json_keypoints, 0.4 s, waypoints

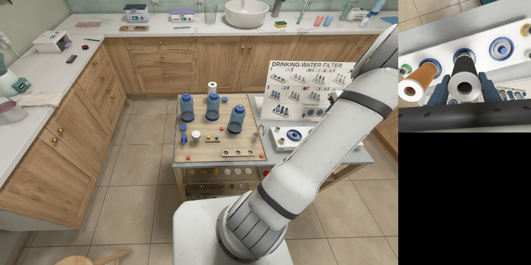R 425 -472 171, 0 1 -100, 26 97 0, 48. Base. Camera -2 142 703, 60 -6 -80, -10 -100 0
{"arm": {"points": [425.5, -472.3, 291.4, 416.6, -504.8, 171.2, 434.2, -438.7, 171.6]}, "base": [0.0, 0.0, 0.000]}

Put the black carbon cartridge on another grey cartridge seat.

{"arm": {"points": [425.2, -472.3, 270.0, 417.3, -501.6, 150.0, 432.9, -443.4, 149.9]}}
